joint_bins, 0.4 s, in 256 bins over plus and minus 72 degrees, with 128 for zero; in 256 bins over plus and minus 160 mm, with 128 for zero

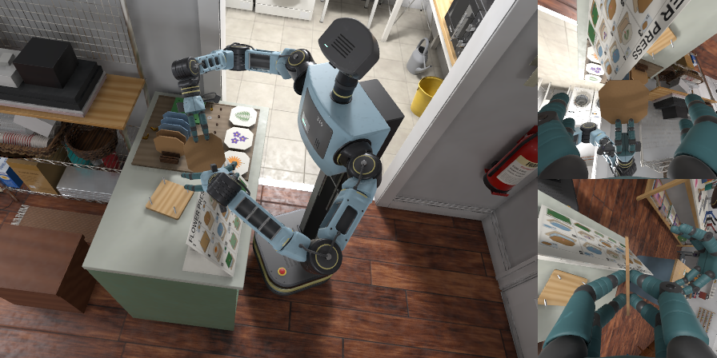R joints 58 51 -43 104 -73 83 141, 469 -115 1219, -1 70 -71, 6 71 70, 0, tips 19 -7 130, 19 8 131, -19 8 131, -19 -7 131. L joints 68 44 -57 103 -75 74 53, 476 43 1219, 0 -71 -70, 100 0 0, 112, tips 19 79 123, 19 -79 123, -19 -80 123, -19 80 123. Torso joints 850. Base. Camera 598 664 2142, -26 -50 -83, -94 34 9

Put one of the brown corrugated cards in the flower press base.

133 115 121 126 120 124 133 0 128 128 128 128 128 128 128 128 128 128 128 128 128 128 128 128 128 128 128 255 128 128 128 128 128 128 128 128 128 128 128 128 128 128 128 128
